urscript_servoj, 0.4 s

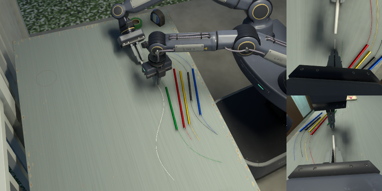R joints 24 61 4 45 31 91 63, 609 -261 22, -1 84 -54, 100 1 0, 8. L joints -37 80 -26 25 8 86 119, 604 -114 23, 0 1 -100, -100 -1 0, 1. Torso joints 394. Camera 1057 714 1196, -25 -54 -80, -90 44 -2
servoj([0.4211, 1.0567, 0.0612, 0.7800, 0.5395, 1.5868, 1.1071]) # right
rq_move(236) # right
servoj([-0.6400, 1.3981, -0.4471, 0.4391, 0.1327, 1.5069, 2.0735]) # left
rq_move(252) # left
set_torso([0.394])

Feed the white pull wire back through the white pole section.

servoj([0.3980, 1.1015, 0.0662, 0.7052, 0.5248, 1.6394, 1.1039]) # right
rq_move(238) # right
servoj([-0.6399, 1.3985, -0.4473, 0.4384, 0.1329, 1.5082, 2.0743]) # left
rq_move(244) # left
